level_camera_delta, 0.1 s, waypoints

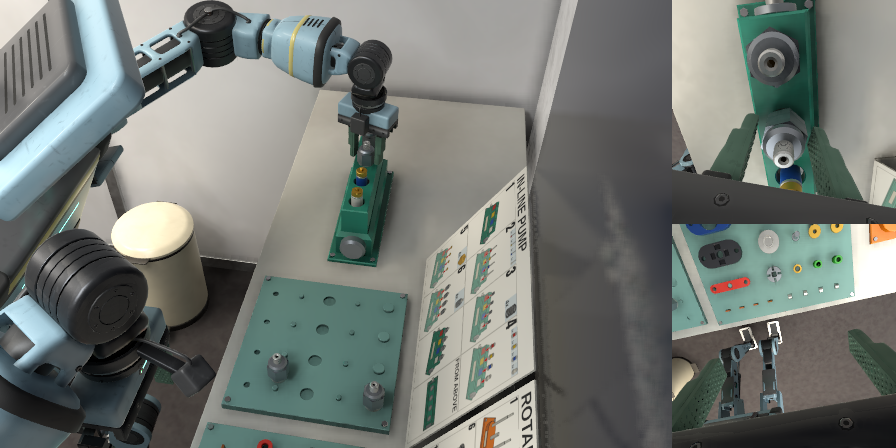R -198 604 346, 0 100 0, -17 0 -99, 110. L 54 853 1104, -1 100 0, 87 1 -49, 46. Base. Camera 982, -1 69 72, 100 1 0

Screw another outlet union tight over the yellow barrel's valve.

R501501500501500500500 L500500500500500500460 B500500500
